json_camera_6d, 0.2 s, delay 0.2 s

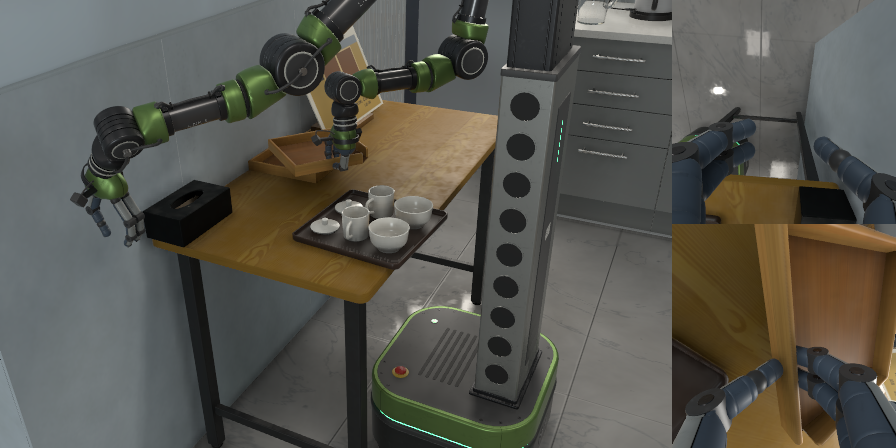R -3 -167 1840, -20 48 86, -34 -85 40, 2, tips 0 -9 144, 12 11 147, -12 10 148. L -432 19 1358, 7 86 50, -87 -19 45, 52, tips 0 36 145, 12 -33 146, -12 -33 146. Base. Camera 826, -3 -88 -48
{"right": {"position": [-0.003, -0.167, 1.840], "rotation": [-0.920, 0.213, -0.329, -0.340, -0.851, 0.400], "gripper": 0.002, "thumb": [0.000, -0.009, 0.144], "index": [0.012, 0.011, 0.147], "middle": [-0.012, 0.010, 0.148]}, "left": {"position": [-0.432, 0.019, 1.358], "rotation": [-0.483, 0.466, -0.741, -0.873, -0.190, 0.449], "gripper": 0.052, "thumb": [0.000, 0.036, 0.145], "index": [0.012, -0.033, 0.146], "middle": [-0.012, -0.033, 0.146]}, "base": [0.000, 0.000, 0.000]}

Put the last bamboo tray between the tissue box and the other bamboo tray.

{"right": {"position": [-0.047, -0.148, 1.814], "rotation": [-0.733, 0.347, -0.586, -0.577, -0.772, 0.265], "gripper": 0.000, "thumb": [0.000, 0.009, 0.136], "index": [0.012, -0.014, 0.133], "middle": [-0.012, -0.016, 0.133]}, "left": {"position": [-0.432, 0.019, 1.358], "rotation": [-0.483, 0.466, -0.741, -0.873, -0.190, 0.449], "gripper": 0.052, "thumb": [0.000, 0.036, 0.145], "index": [0.012, -0.033, 0.146], "middle": [-0.012, -0.033, 0.146]}, "base": [0.000, 0.000, 0.000]}
